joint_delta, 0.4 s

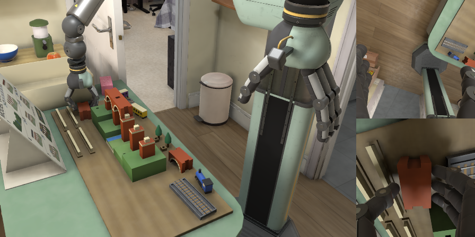R joints 79 74 -124 79 -45 5 -53, 392 -589 54, 0 1 -100, -87 49 0, 45, tips 0 -32 145, 23 31 147, 0 31 147, -23 31 147. L joints 133 32 -131 94 -73 34 -126, 562 252 444, 0 0 -100, 0 -100 0, 126, tips 0 76 145, 23 -74 147, 0 -74 147, -23 -74 147. Torso joints 884. Base. Camera 1055 432 729, -66 -54 -53, -65 76 2

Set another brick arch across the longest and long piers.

R500500500500500500500479t500506500i500494500m500494500r500493500 B500500500
